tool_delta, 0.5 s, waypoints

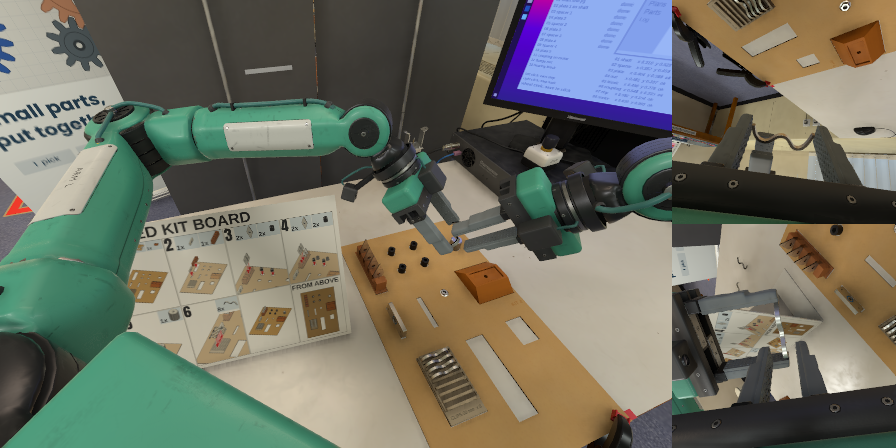R 196 319 300, -64 71 29, 65 70 -29, 24. L 177 334 328, 65 70 -30, 41 0 91, 62. Base. Camera 1387, 0 70 72, 100 0 0

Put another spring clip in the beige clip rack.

R500500504500500500476 L500500500500500500496
